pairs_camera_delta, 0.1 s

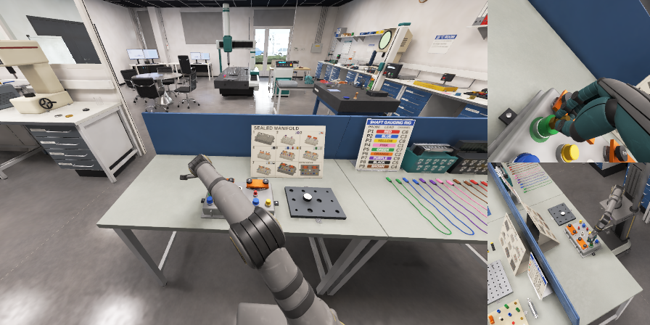R -150 101 740, 0 81 59, 6 -59 81, 1, tips 13 32 104, 20 45 105, 5 46 105. Base. Camera 639, 0 -81 -59

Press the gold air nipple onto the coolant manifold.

position x=+0 y=-2 z=-2 grip=-1 thumb thumb_x=+1 thumb_y=+6 thumb_z=-2 index index_x=-1 index_y=-3 index_z=-1 middle middle_x=+0 middle_y=-3 middle_z=-1 | base forward=+0 left=+0 turn_left=+0.0
